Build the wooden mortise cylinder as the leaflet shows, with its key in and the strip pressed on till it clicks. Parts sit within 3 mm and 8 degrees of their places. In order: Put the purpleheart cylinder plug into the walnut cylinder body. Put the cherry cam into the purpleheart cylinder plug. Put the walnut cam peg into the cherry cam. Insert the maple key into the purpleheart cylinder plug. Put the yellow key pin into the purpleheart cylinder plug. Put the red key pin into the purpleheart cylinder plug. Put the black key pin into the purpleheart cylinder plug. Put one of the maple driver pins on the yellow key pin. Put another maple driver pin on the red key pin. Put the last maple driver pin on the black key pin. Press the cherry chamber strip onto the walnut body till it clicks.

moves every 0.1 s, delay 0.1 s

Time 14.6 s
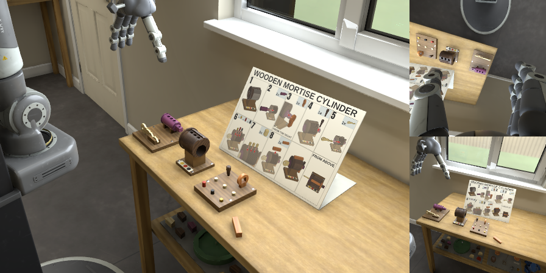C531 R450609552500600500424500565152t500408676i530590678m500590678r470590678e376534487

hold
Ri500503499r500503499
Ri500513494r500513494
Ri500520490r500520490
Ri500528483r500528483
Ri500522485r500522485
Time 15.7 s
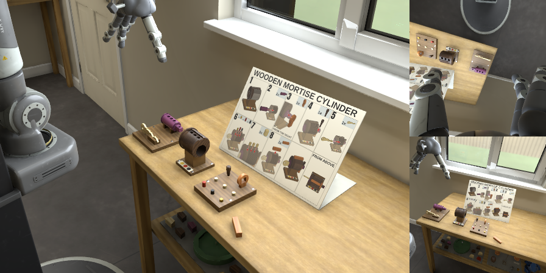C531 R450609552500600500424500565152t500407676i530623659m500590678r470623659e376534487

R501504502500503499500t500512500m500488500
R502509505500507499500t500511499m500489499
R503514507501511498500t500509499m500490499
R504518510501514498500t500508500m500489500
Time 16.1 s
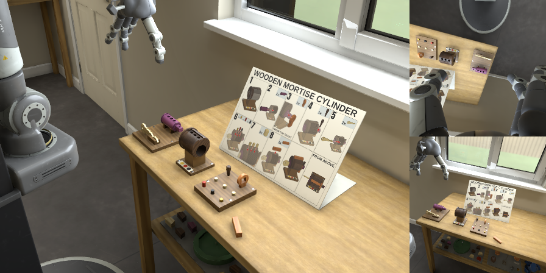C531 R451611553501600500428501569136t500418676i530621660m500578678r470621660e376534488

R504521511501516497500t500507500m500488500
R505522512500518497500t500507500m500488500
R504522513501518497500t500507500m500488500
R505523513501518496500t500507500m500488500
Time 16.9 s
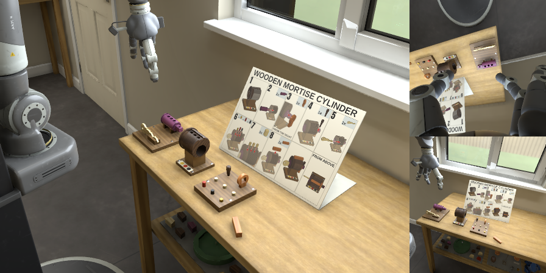C531 R455630563509600499472504596091t500435676i530621660m500550678r470621660e382534497

R504522512501518496500t500510500m500495500
R504523512501518497500t500510500m500495500
R505523513501517497500t500510500
R505522513501517496500t500512500
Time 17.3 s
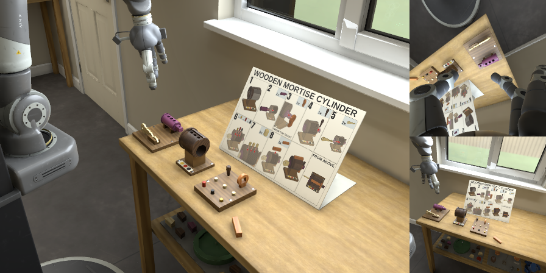C531 R457640569513599496500504600071t500446676i530621660m500540678r470621660e386535504

R504522513501518496500t500512500
R504523512501518497500t500507499i500502498m500487497r500502498
R505523513501517497500t500503500i500504497m500499500r500504497
R505523513501517496500t500507499i500503497m500492499r500503497
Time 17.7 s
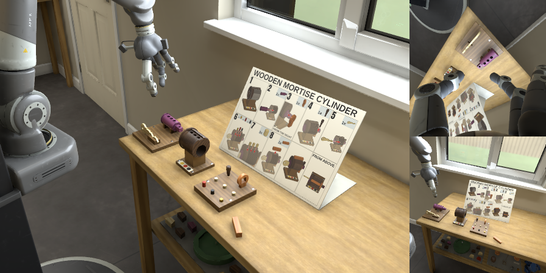C531 R459652575517598492531502595051t500458675i530621661m500532677r470621661e393537515

R505522513501518496500t500502500i500504496m500506501r500504496
R505522513501518497500i500502498r500502498
R506523512501518497500
R505523512501518496500
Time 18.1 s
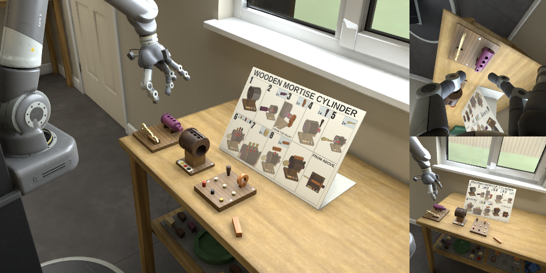C531 R461661580519598488553500585050t500461675i530624657m500535678r470624657e396540523

R505522513501517496500
R504521512501516497500
R504520511501515497500
R503517507501510498500
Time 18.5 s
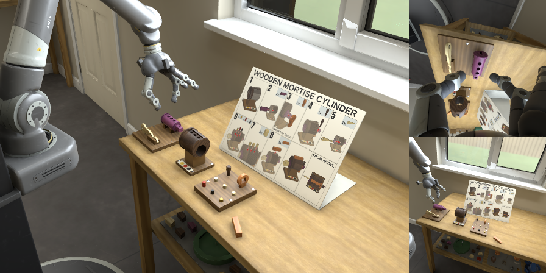C531 R464672586520597483575496566053t500461675i530625657m500537678r470625657e401547537

R502514504501505499500
R501509501
R500504500
hold
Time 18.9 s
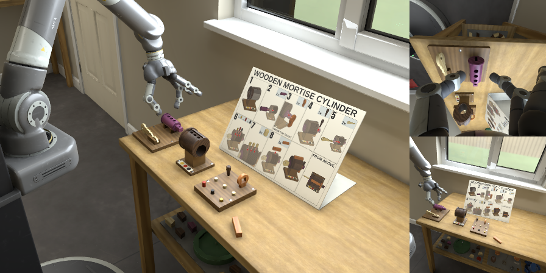C531 R464677588520596482580494560053t500461675i530625657m500537678r470625657e402549540

hold
R500500500
R499505500
R499511500
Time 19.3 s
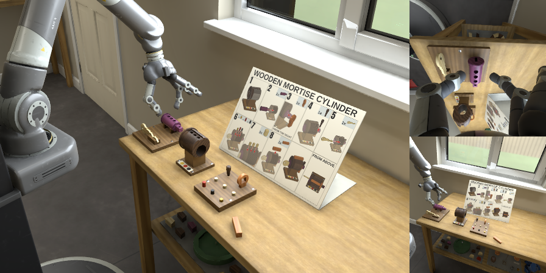C531 R464677588520596483580494560053t500461675i530625657m500537678r470625657e402549540

R499518500
R499522500
R499519500500501500500
R500513500t500503500m500496500
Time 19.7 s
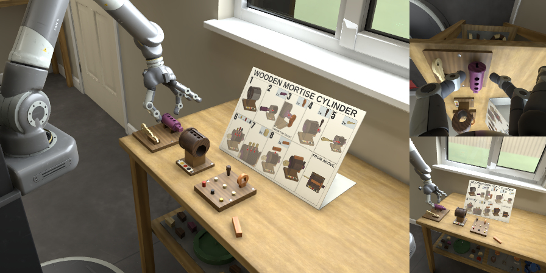C531 R464685588520596483580494560053t500461675i530625657m500537678r470625657e403551544

R500506500t500511500m500489500
Rm500489500
R500500500t500511500m500489500
Rt500502500i500499501m500496499r500499501
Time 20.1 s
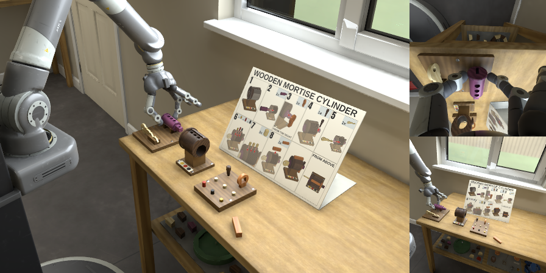C531 R464688588520596482580494559038t500468675i530625657m500529678r470625657e404553545

Rt500512496i500494505m500481493r500494505
Rt500523491i500493506m500465484r500493506
Rt500528488i500492506m500459480r500492506
Ri500492506m500460480r500492506
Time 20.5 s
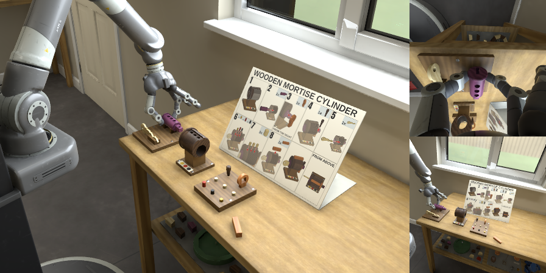C531 R464688588520596482580494559031t500471675i530619661m500526677r470619661e404553545

Rt500529488i500492506m500458479r500492506
Ri500492505r500492505
Ri500492505r500492505
Ri500492505r500492505
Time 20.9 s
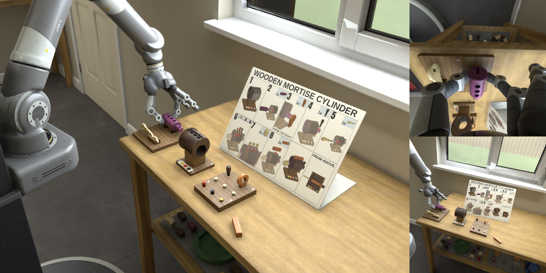C531 R464688588520596482580494559031t500471675i530609668m500526677r470609668e404553545

R500499500i500492505r500492505
R500494500i500492505r500492505
R500490499i500493504r500493504
R501490495
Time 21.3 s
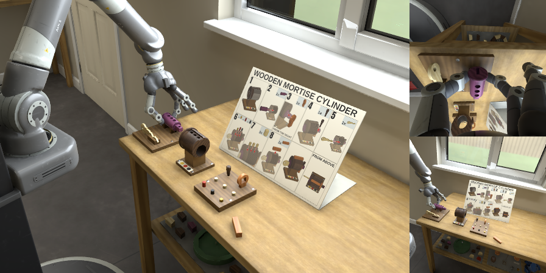C531 R464687588520596482580494559031t500471675i530601673m500526677r470601673e404553545

R502493489
R504494479
R505493470
R506492461
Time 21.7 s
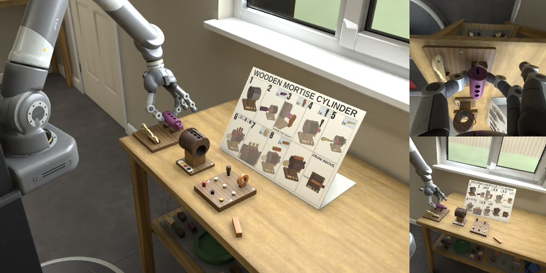C531 R465684583520596483580494559031t500471675i530597676m500526677r470597676e403550541

R508491456
R507492459
R507494465
R506497476499500500500
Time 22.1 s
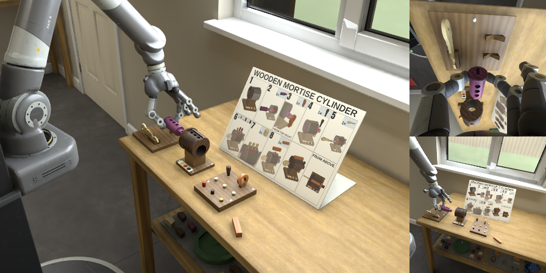C531 R468680563520597483580494559031t500471675i530597676m500526677r470597676e402543528

R505499486
R504500495
R501500499
hold
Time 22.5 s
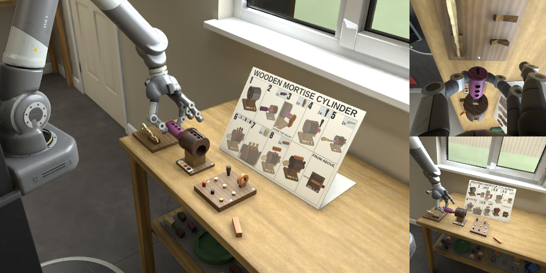C531 R470679558520596483580494560031t500471675i530597676m500526677r470597676e402543527

hold
R503500496500500499500
R506500492499500499500
R509500486
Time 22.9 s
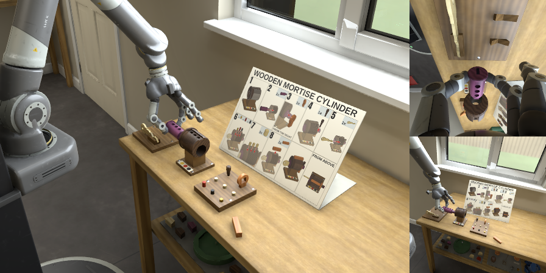C531 R471680557521596482580494559031t500471675i530597676m500526677r470597676e402543527

R511501483499499499500
R511500484
R510499486
R510500487
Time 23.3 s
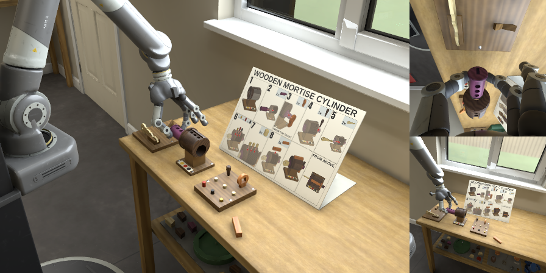C531 R476680550522596481580494560031t500472675i530597676m500526677r470597676e404542525

R512500484
R515500479
R517500476
R516500479
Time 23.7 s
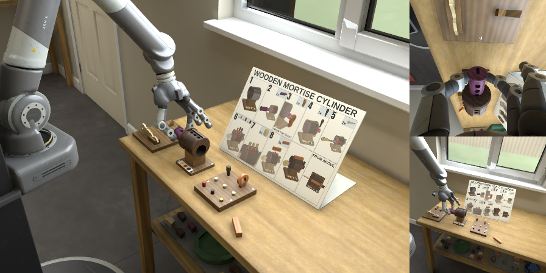C531 R479680545521596482579494561031t500472675i530597676m500526677r470597676e405543523

R512499483
R509499488
R506500492
hold
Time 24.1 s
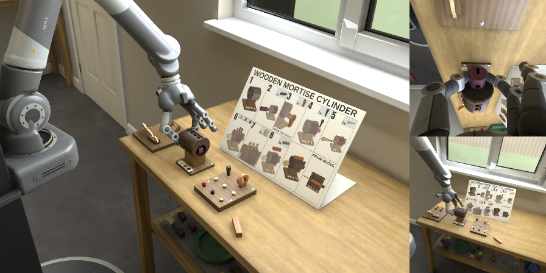C531 R482680541521596482579494560031t500472675i530597676m500526677r470597676e406543522

R504500495
R503500496t500522492i500499500m500467486r500499500
R502499498t500508498m500488497
R501499500t500499500i500501500m500501500r500501500
R500499500t500498500i500501500m500502500r500501500
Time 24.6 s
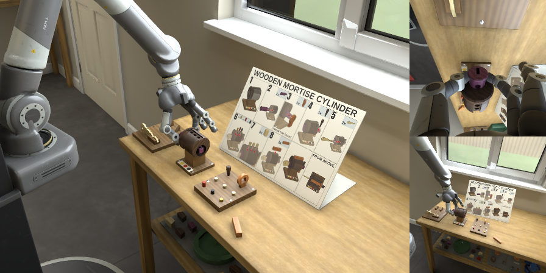C531 R482680541521596481580494560032t500471675i530596676m500527677r470596676e406543523

R500500501t500497500m500503500
R497500506t500496500m500503500
R493500511t500494500i500513492m500505500r500513492
R493500515t500494500i500520487m500505500r500520487
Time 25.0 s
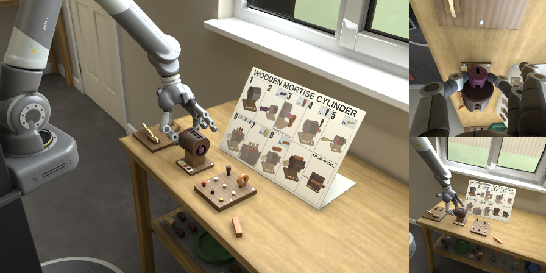C531 R482680543522596481580494560041t500466675i530598676m500530678r470598676e406543523

R497500517t500495500i500520487r500520487
R507499518t500496501i500515489r500515489
R516499516t500500501i500509493r500509493
R517500506i500506495r500506495
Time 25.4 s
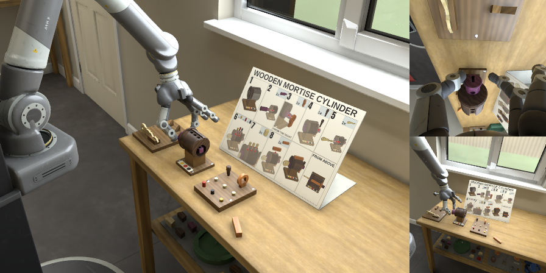C531 R481679549522596481580494560050t500461675i530619662m500534678r470619662e406544526

R515500496t500502500
R513499489
R516499482t500503499
R516499480t500504499
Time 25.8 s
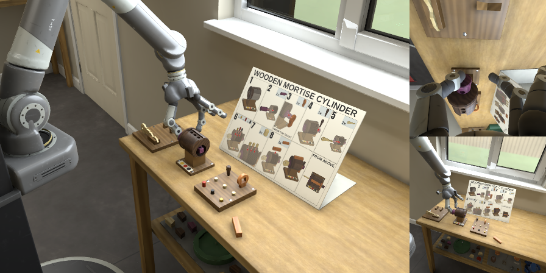C531 R487680550521596481580494559052t500459676i530625657m500535678r470625657e410546527

R514499482t500506499
R511499486
Rt500506499
Rt500507499
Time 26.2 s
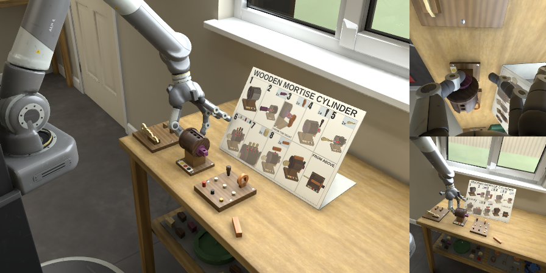C531 R490680546520596482581494558051t500460676i530625657m500535678r470625657e411546526

hold
R506498495t500508499
R503497499
R500494504t500508499
R497487507t500507499
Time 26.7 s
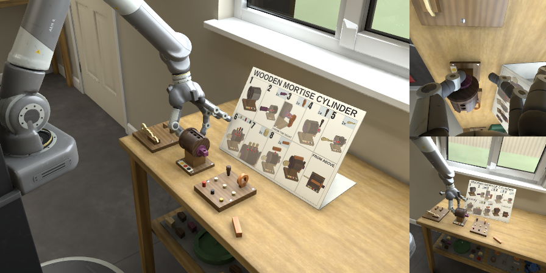C531 R490679546520596482581494558050t500462676i530625657m500535678r470625657e411546526

R494479508500498500500
R498467502501499501500t500498501
R506460492503499501500t500496501
R515465479506499503500t500495501
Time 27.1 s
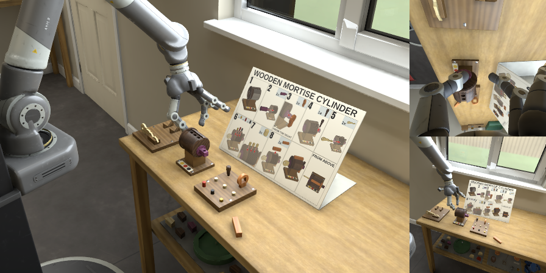C531 R489670549521596482580494560044t500468675i530625657m500535678r470625657e406543522

R522477468508499504500
R529492461510499505500
R532504457511499505500
R533511455511499505500
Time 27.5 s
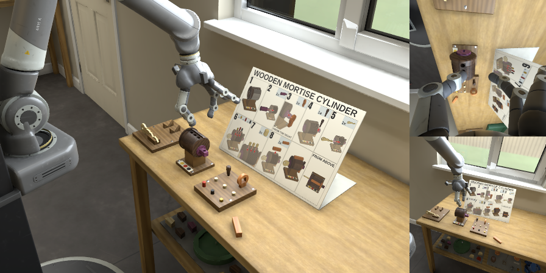C531 R498659537516599494579491560048t500463676i530625657m500535678r470625657e407540513

R531515456511498505500
R530518457512498505500
R530520458512499504500
R530522458511499504500
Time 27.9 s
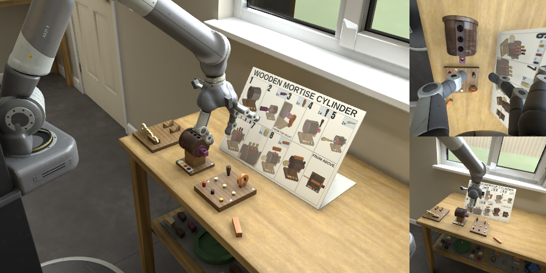C531 R513667516507599513579486560048t500463676i530625657m500535678r470625657e427548503

R529522460510499504500
R526519464510499504500
R521517471508499503500
R513515481505500501500
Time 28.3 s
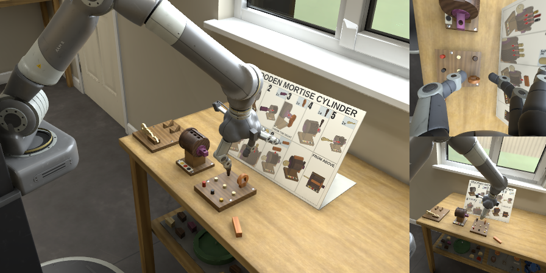C531 R524675501500596527579483559048t500463676i530625657m500535678r470625657e440557495

R506512493502500500500
R501506499
hold
hold
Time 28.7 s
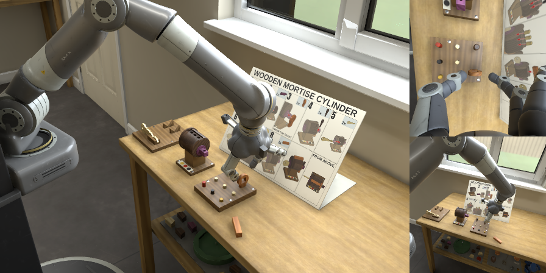C531 R528680496498595531579482559048t500463676i530625657m500535678r470625657e446562490

R500500500500500500500
R500500500
R500502500
R500505500
